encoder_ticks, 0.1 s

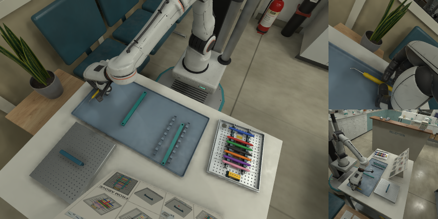R joints 15 16 98 -72 79 79, 572 -309 4, -1 -15 -99, -9 -98 15, 0, tips 24 57 155, 26 83 156, 9 62 105, -14 57 94, -30 56 84. Torso joints 256. Base. Camera 853 142 682, -43 -18 -88, -45 89 4
2221,2229,3166,1226,2943,2950,0,24,57,155,26,83,156,9,62,105,-14,57,94,-30,56,84,256,0,0,2048

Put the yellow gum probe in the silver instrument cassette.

2221,2229,3166,1226,2943,2950,0,25,59,153,26,78,155,9,62,102,-14,57,91,-30,56,82,256,0,0,2048
